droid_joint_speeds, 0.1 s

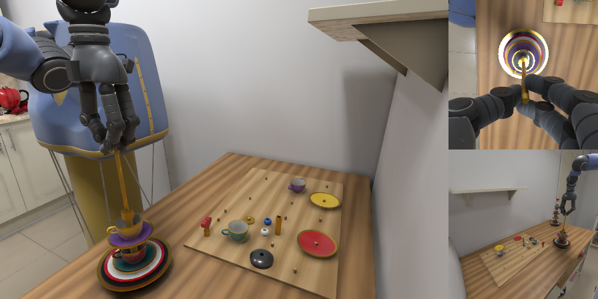R joints 145 59 -126 134 -82 27 153, 528 -360 326, 0 1 -100, 100 8 0, 0, tips 0 -9 176, 15 10 178, -15 2 175. Torso joints 662. Base. Camera 954 -623 475, -50 79 -35, 85 53 -1

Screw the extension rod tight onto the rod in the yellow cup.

[-0.01, 0.04, -0.01, -0.02, -0.01, 0.00, 0.38, 1.00, 0.000, 0.000, 0.000, 0.000, 0.000, 0.000, 0.000, 0.000, 0.000, -0.001, 0.000, 0.000, 0.00]
